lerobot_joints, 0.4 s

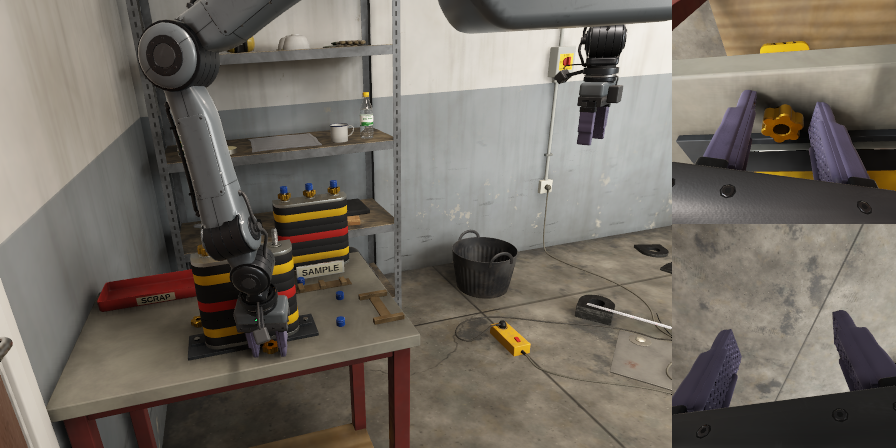R joints 98 60 -122 124 -67 -10 -71, 360 -300 348, 0 0 -100, 65 -76 0, 76. L joints 22 64 -120 83 20 -18 91, 121 463 17, 24 -2 -97, 10 99 0, 45. Torso joints 695. Base. Camera -668 359 573, 93 -5 -36, -7 -100 -5
{"right_j1.pos": 98.1, "right_j2.pos": 60.4, "right_j3.pos": -121.8, "right_j4.pos": 123.7, "right_j5.pos": -66.7, "right_j6.pos": -10.1, "right_j7.pos": -70.7, "right_grip.pos": 81, "left_j1.pos": 22.4, "left_j2.pos": 63.7, "left_j3.pos": -120.3, "left_j4.pos": 82.5, "left_j5.pos": 20.1, "left_j6.pos": -17.5, "left_j7.pos": 91.2, "left_grip.pos": 47, "t1.pos": 695.3, "forward.pos": 0.0, "left.pos": 0.0, "turn_left.pos": 0.0}

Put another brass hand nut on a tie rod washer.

{"right_j1.pos": 98.1, "right_j2.pos": 60.4, "right_j3.pos": -121.8, "right_j4.pos": 123.7, "right_j5.pos": -66.8, "right_j6.pos": -10.1, "right_j7.pos": -70.7, "right_grip.pos": 81, "left_j1.pos": 22.4, "left_j2.pos": 63.9, "left_j3.pos": -120.3, "left_j4.pos": 82.7, "left_j5.pos": 20.1, "left_j6.pos": -17.6, "left_j7.pos": 91.1, "left_grip.pos": 0, "t1.pos": 695.3, "forward.pos": 0.0, "left.pos": 0.0, "turn_left.pos": 0.0}
